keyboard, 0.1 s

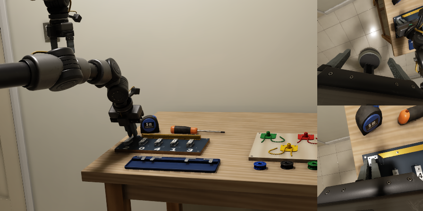R -125 442 1539, 14 88 46, 95 2 -31, 9. L -349 153 1566, 0 100 0, 63 0 -78, 110. Camera 476, -2 22 98, 100 7 0

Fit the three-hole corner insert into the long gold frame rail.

R> d1 s1 x9
